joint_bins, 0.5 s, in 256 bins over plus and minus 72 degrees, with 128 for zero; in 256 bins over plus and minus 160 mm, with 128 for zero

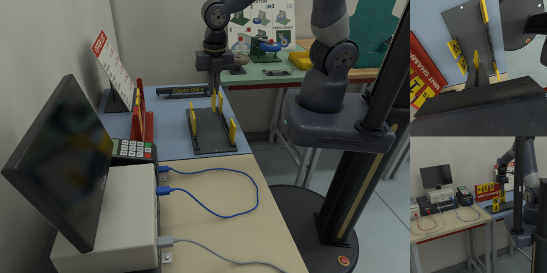R joints -17 25 100 0 55 -89, 423 115 153, -1 0 -100, -96 -28 1, 5. Torso joints 556. Base. Camera 350 898 533, 10 -81 -58, -99 -13 1

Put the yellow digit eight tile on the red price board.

138 147 85 128 152 118 0 128 128 128 128
